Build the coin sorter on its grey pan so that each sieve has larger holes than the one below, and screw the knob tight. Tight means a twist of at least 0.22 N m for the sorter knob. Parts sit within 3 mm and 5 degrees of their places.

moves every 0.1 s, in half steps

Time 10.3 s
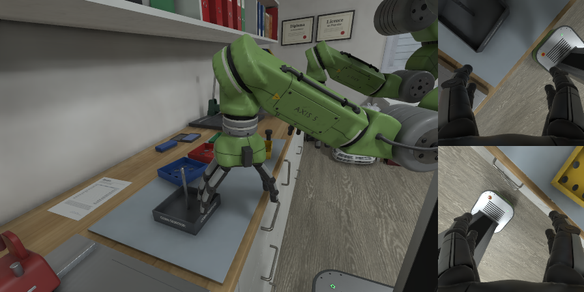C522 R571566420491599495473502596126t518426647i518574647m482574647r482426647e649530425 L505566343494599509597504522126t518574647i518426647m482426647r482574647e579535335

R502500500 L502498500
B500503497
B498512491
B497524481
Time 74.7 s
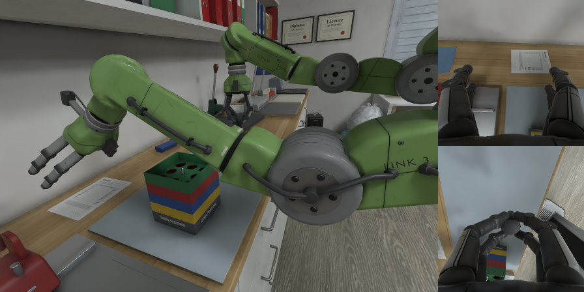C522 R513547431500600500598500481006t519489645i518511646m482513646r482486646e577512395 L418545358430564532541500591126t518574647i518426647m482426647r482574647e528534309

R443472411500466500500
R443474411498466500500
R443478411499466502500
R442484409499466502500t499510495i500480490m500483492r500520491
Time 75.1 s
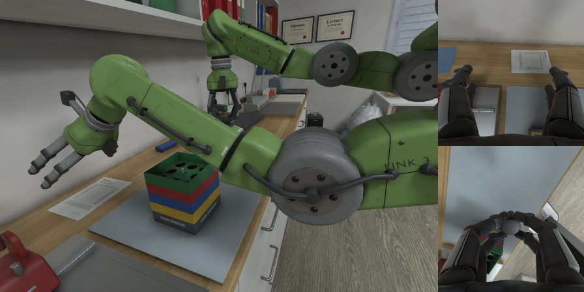C522 R500542412500600500600500506006t519489645i518511646m482513646r482486646e569507387 L418545358430564532541500591126t518574647i518426647m482426647r482574647e528534309

R442490409498466500500t499510496i500481491m500484493r500519492
R442492409500466500500t499511495i500478490m500482492r500521491
R442498409500466502500t499513494i500476488m500479490r500524489
R442504409499466502500t499515492i500474486m500477488r500526487
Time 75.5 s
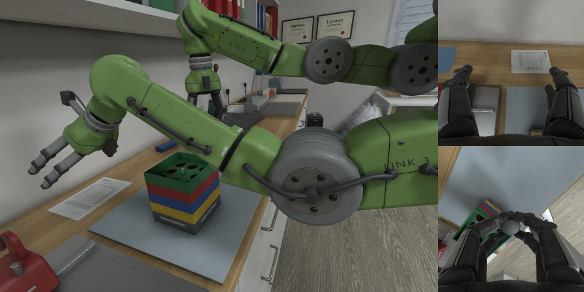C522 R488541392501600500595499531006t519489645i518511646m482513646r482486646e559504379 L418545358430564532541500591126t518574647i518426647m482426647r482574647e528534309

R442508409499466502500t499515493
R445512411501466504500
R452514421501470504500
R462512439499478502500
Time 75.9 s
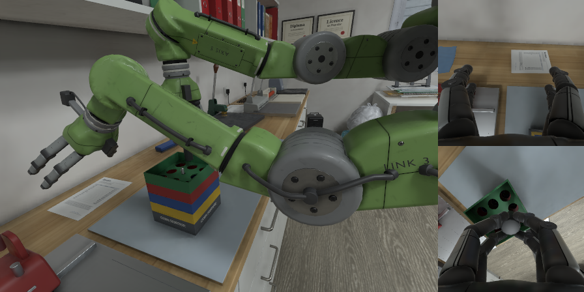C522 R476544373501600500585499553006t519490645i518511646m482513646r482486646e550502370 L418545358430564532541500591126t518574647i518426647m482426647r482574647e528534309

R479506464499486502500
R495502487
Rt499512495i500477489m500481491r500522490
Rt499509496i500481491m500485493r500519492
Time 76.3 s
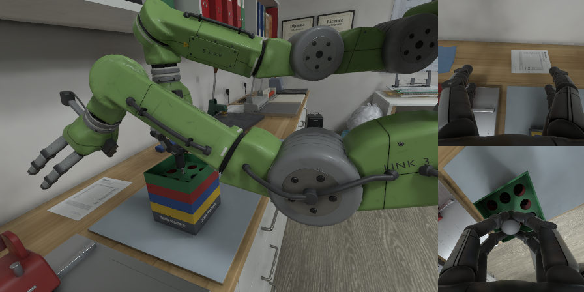C522 R472545368500600500581500558006t519490645i518511646m482513646r482486646e548500367 L418545358430564532541500591126t518574647i518426647m482426647r482574647e528534309

hold
hold
hold
R504498501
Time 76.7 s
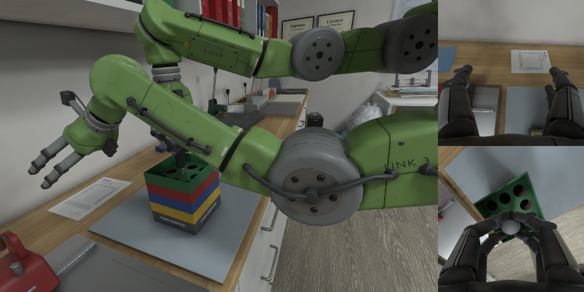C522 R472545369500600500581500558006t519489646i518511646m482513646r482486646e548501368 L418545358430564532541500591126t518574647i518426647m482426647r482574647e528534309

R505498503
hold
Re507474502
hold
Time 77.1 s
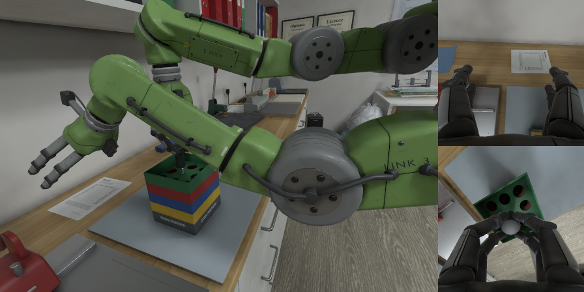C522 R472545369500600500581500558006t519489646i518511646m482513646r482486646e548500368 L418545358430564532541500591126t518574647i518426647m482426647r482574647e528534309

R506498499
R508502500
R509506502
R507508502
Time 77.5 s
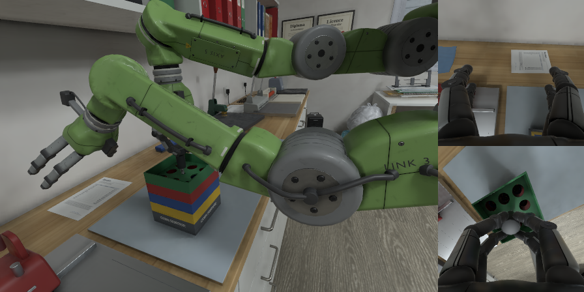C522 R473546369500600500581500558006t519489646i518511646m482513646r482486646e549500368 L418545358430564532541500591126t518574647i518426647m482426647r482574647e528534309

R504508501
R504510499
R504510499
R506508499
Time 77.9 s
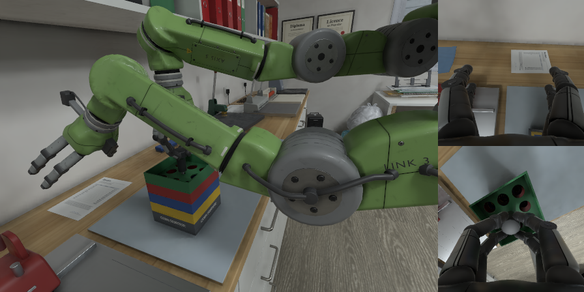C522 R473549369500600500581500558006t519489646i518511646m482513646r482486646e549502368 L418545358430564532541500591126t518574647i518426647m482426647r482574647e528534309

R506506500
R504504501
hold
R506500499t499511494i500479489m500482491r500521490
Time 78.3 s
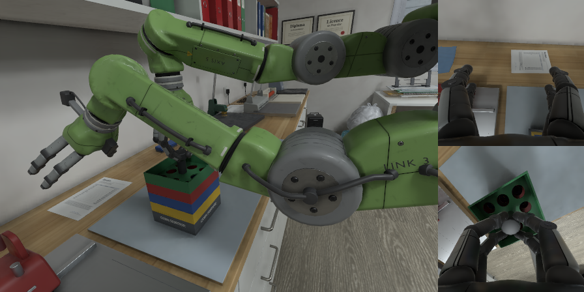C522 R473550369500600500581500558006t519489646i518511646m482513645r482486646e549502368 L418545358430564532541500591126t518574647i518426647m482426647r482574647e528534309

Rt499513494i500476488m500480491r500524489
R506500499500508500500t499515493i500474486m500477489r500526487
R506500499500544500500
R506500499500584500500
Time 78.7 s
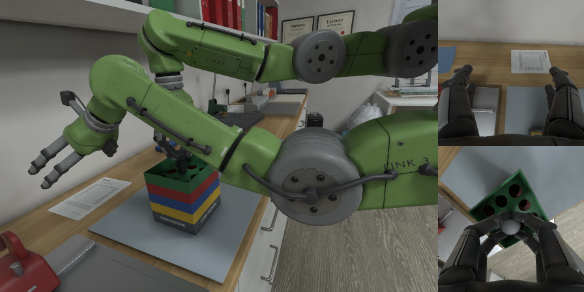C522 R473550369500600500592500540006t519490645i518511646m482513645r482486646e549502368 L418545358430564532541500591126t518574647i518426647m482426647r482574647e528534309

R506500499500604500500
R504500499500608500500
R504500499500608500500
R504500499500608500500
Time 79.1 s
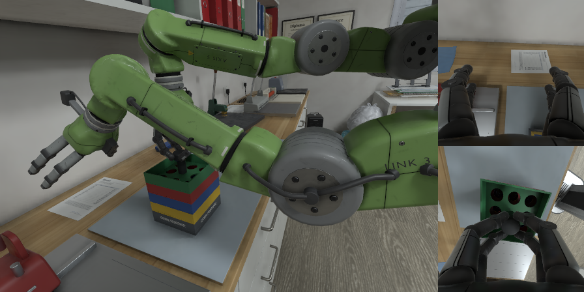C522 R473550369500600500593500463006t519490645i518511646m482513645r482486646e550498368 L418545358430564532541500591126t518574647i518426647m482426647r482574647e528534309

R504500499500608500500
R504500501500608500500e498490500
R504500501500608500500
R504500501500608500500e496498501 Le496498501
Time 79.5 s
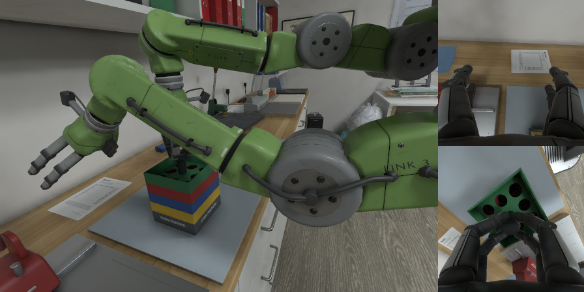C522 R473550369500600500539500408006t519490645i518511646m482513646r482486646e550495368 L418545358430564532541500591126t518574647i518426647m482426647r482574647e528535309

R504500501500608500500e496502501
R504500501500606500500e496502501 L504498501
R504500501500606498500e496496501
R504500501500608498500e496496501
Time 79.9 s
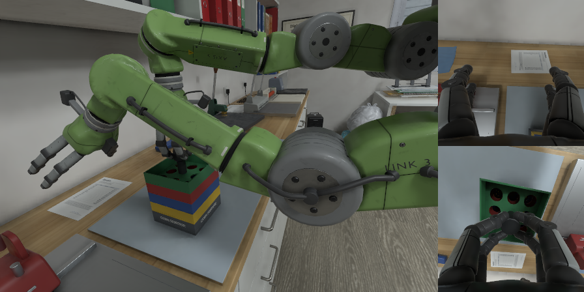C522 R473550369500600500463500407006t519490645i518511646m482513646r482486646e550495368 L418545358430564532541500591126t518574647i518426647m482426647r482574647e528534309

R504500501500608500500e498500500
R504500501500608500500e500500500
R506500500500608500500e498500500
R506500500500608498500e498496500
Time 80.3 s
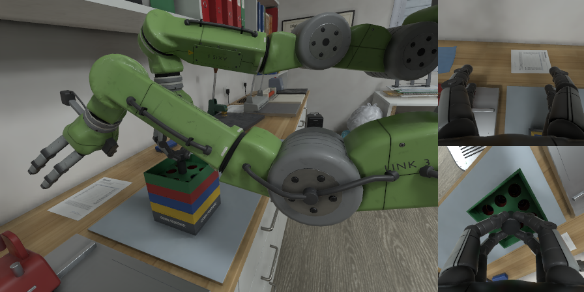C522 R473550369500600500408500461005t519490645i518511646m482513646r482486646e550495368 L418545358430564532541500591126t518574647i518426647m482426647r482574647e528534309

R506500500500608498500e498498500
R506500500500608500500e498500500
R506500500500608500500e498498500
R506500500500608500500e498498500
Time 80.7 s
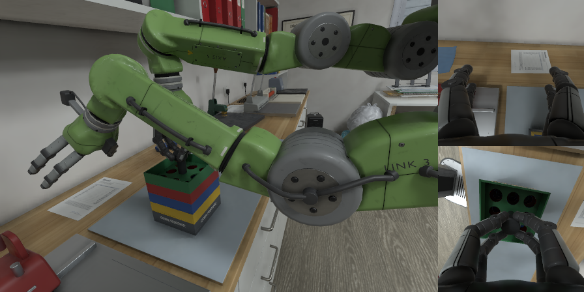C522 R472550369500600500407500537006t519490645i518511646m482513646r482486646e550495368 L418545358430564532541500591126t518574647i518426647m482426647r482574647e528534309

R506500500500608500500e496498501
R506498500500608500500e498502500
R506498500498608500500e499498502
R506498499498608500500e500498500
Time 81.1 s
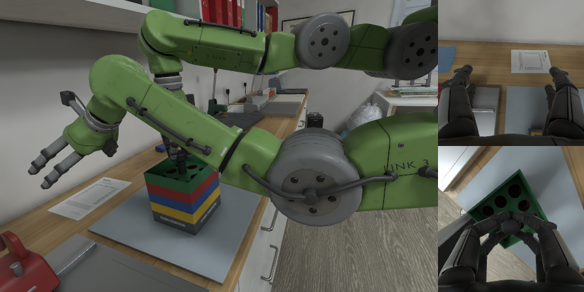C522 R472550369500600500461500592006t519490645i518511646m482513646r482486646e550495368 L418545358430564532541500591126t518574647i518426647m482426647r482574647e528534309

R506498499500608500500e498498500
R506498499500608500500e498502499
R506498499500608500500
R506498499500600500500e500490500
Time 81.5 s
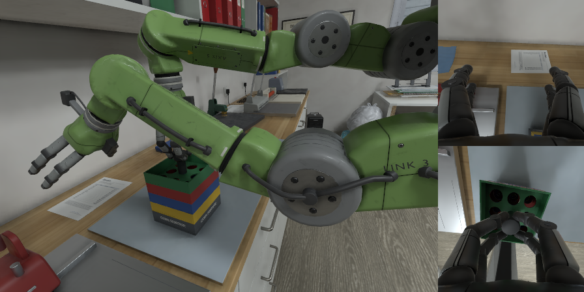C522 R473550369500600500538500593005t519490645i518511646m482513646r482486646e550494368 L418545358430564532541500591126t518574647i518426647m482426647r482574647e528534309

R505498497500564500500
hold
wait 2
Rt499512494i500477488m500480490r500523489
Rt499502498i500490495m500492496r500511495
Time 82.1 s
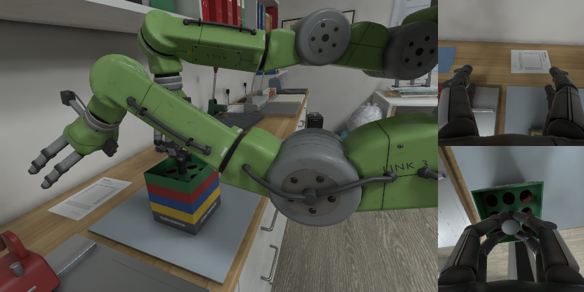C522 R473550369500600500555500584006t519490645i518511646m482513646r482486646e550494368 L418545358430564532541500591126t518574647i518426647m482426647r482574647e528535309

Rt499491500i500506499m500506500r500496499
Rt499487501i500512500m500511501r500491500
Rt499487502i500513501m500512502r500490501
R504498499500500502500i500512501m500509501r500491501
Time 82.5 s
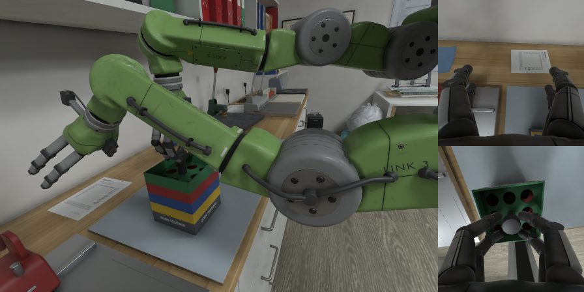C522 R473550369500600500554500584030t519477647i518522647m482523647r482478646e550494367 L418545358430564532541500591126t518574647i518426647m482426647r482574647e528535309

R504498501t500498500i500505500m500503500r500497500
Ri500501500
R504496501500476500500t500501500i500498500m500499500r500501500
R504498501500434500500
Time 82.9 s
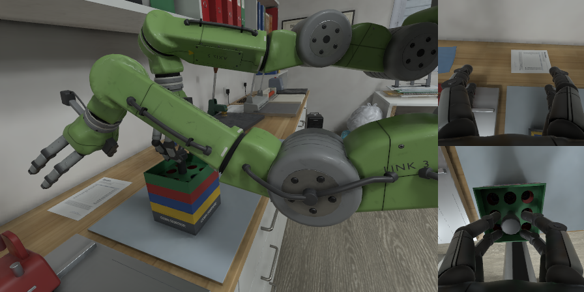C522 R473550369500600500544500590032t519476646i518524647m482524646r482476646e550494368 L418545358430564532541500591126t518574647i518426647m482426647r482574647e528535309

R504498499500402500500
R504498499500392500500
R504498499500392500500
R504498501500390500500
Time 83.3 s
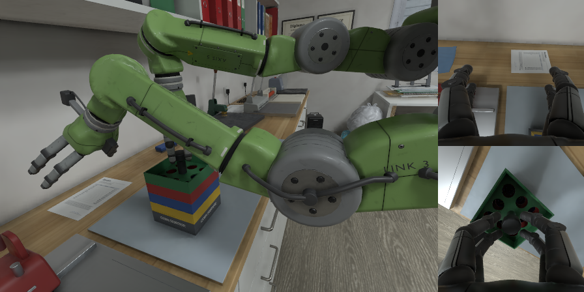C522 R473550369500600500468500595031t519476647i518524647m482524647r482476646e550497367 L418545358430564532541500591126t518574647i518426647m482426647r482574647e528535309

R504498501500390500500
R504498501500392500500
R504498499500392500500
R504498499500390498500
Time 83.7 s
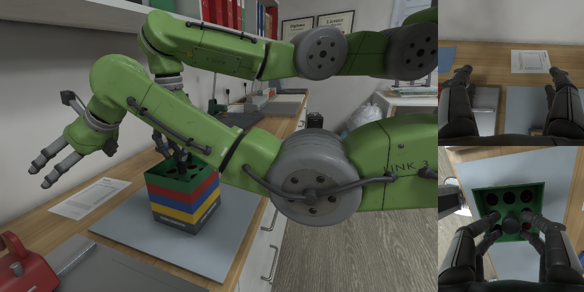C522 R473550369500600500410500543031t519476647i518524647m482524647r482476646e549500368 L418545358430564532541500591126t518574647i518426647m482426647r482574647e528535309

R504498499500390500500
R504498501500392500500
R506500500500392500500
R504496501500390500500
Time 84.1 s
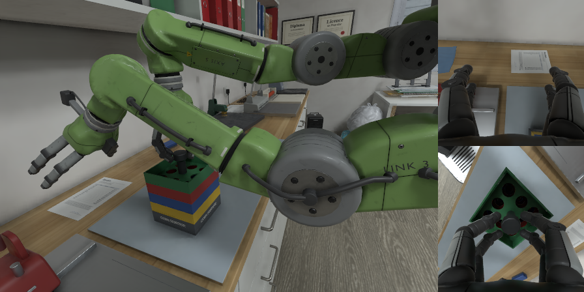C522 R473550369500600500406500465031t519476647i518524647m482524647r482476646e549503368 L418545358430564532541500591126t518574647i518426647m482426647r482574647e528535309

R504498501500390500500
R504498499500392500500
R504498499500392500500
R504498499500392500500
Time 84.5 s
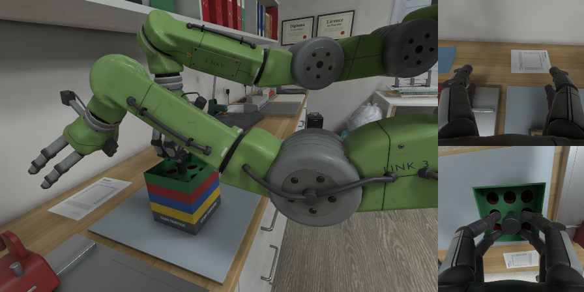C522 R473550369500600500460500408031t519476647i518524647m482524647r482476646e548505368 L418545358430564532541500591126t518574647i518426647m482426647r482574647e528535309

R504498499500392500500
R506498500500390500500
R506496500500390500500
R504498499500392500500
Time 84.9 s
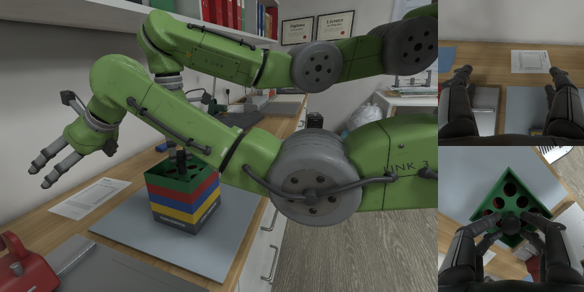C522 R473550369500600500537500407031t519476647i518524647m482524647r482476646e548506368 L418545358430564532541500591126t518574647i518426647m482426647r482574647e528535309

R504498499500392500500
R504498499500390500500
R504498501500390500500
R504498501500392502500
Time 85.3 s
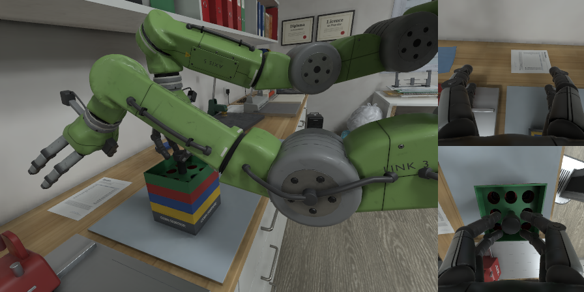C522 R473550369500600500593500462031t519476647i518524647m482524647r482476646e547507368 L418545358430564532541500591126t518574647i518426647m482426647r482574647e528535309

R506498500500392500500
R506498499500390500500
R504496499500390500500
R504498499500392502500
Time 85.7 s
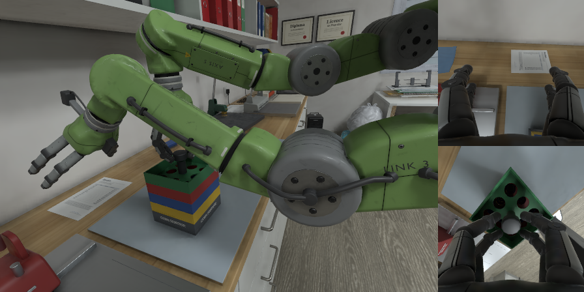C522 R473549369500600500592500540031t519476647i518524647m482524647r482476646e547508368 L418545358430564532541500591126t518574647i518426647m482426647r482574647e528535309

R504498501500416502500
R506500500500456500500
hold
hold
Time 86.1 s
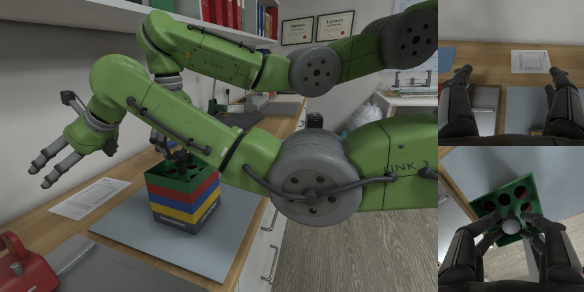C522 R473550369500600500576500565031t519476647i518524647m482524647r482476646e547508368 L418545358430564532541500591126t518574647i518426647m482426647r482574647e528535309

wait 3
R506496499
hold
hold
R506498500
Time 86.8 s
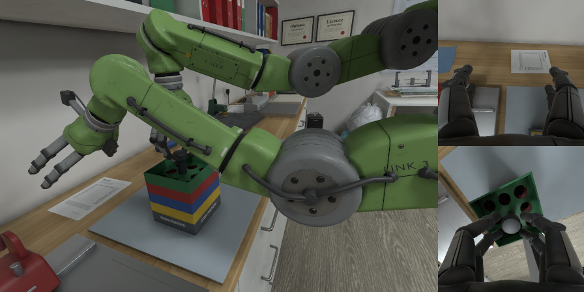C522 R473550369500600500577500564031t519476647i518524647m482524647r482476646e547508368 L418545358430564532541500591126t518574647i518426647m482426647r482574647e528535309

hold
Rt500503500i500497500m500497500r500502500
Rt500509500i500492500m500492500r500508500
Rt500504500i500497500m500497500r500503500
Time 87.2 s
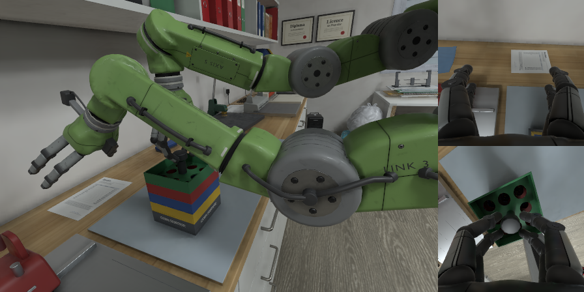C522 R473550369500600500577500564026t519479647i518521647m482521647r482478647e547509368 L418545358430564532541500591126t518574647i518426647m482426647r482574647e528535309

Rt500506498i500491497m500491497r500509497
Rt500512495i500482493m500482493r500518493
Rt500518492i500474489m500474489r500526489
R504498499500508500500t500511496i500484494m500487495r500514495
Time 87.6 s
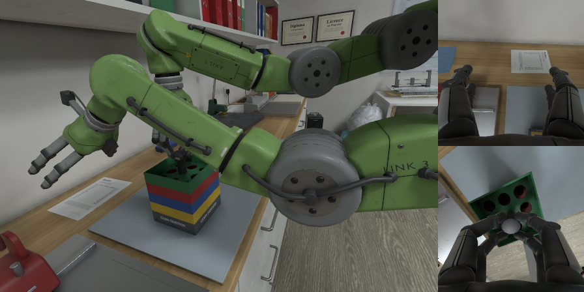C522 R473550369500600500577500564012t519486645i518514645m482511644r482488644e547509368 L418545358430564532541500591126t518574647i518426647m482426647r482574647e528535309

R504496499500544500500m500489496
R504498499500582500500
R504498501500602502500t499510496i500484493m500487495r500513495
R506498500500606502500t499512495i500481492m500485493r500516493
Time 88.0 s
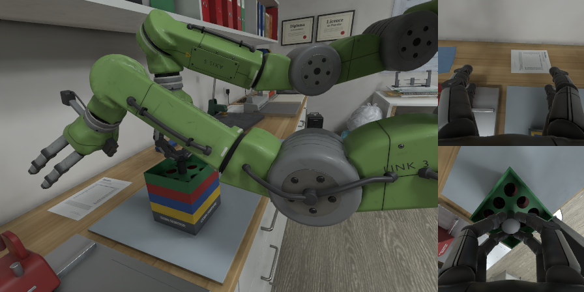C522 R473550369500600500598500520012t519486645i518514645m482512644r482488644e548508368 L418545358430564532541500591126t518574647i518426647m482426647r482574647e528535309

R504498501500606500500t500514494i500479490m500483492r500518492
R504498501500608500500t500515493i500478489m500482491r500520490
R506498500500608500500
R506498500500606500500
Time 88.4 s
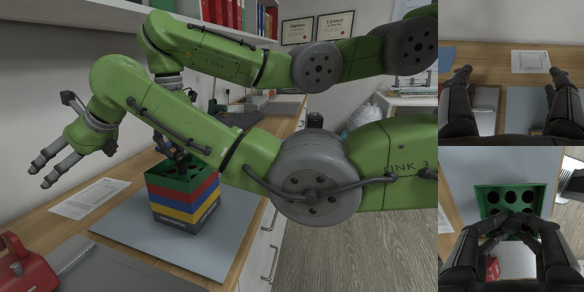C522 R473550369500600500584500445011t519486645i518513645m482511644r482488644e548506368 L418545358430564532541500591126t518574647i518426647m482426647r482574647e528535309

R506498500500606500500e500492500
R506498500500606500500
R506498500502606500500
R506498500502608500500
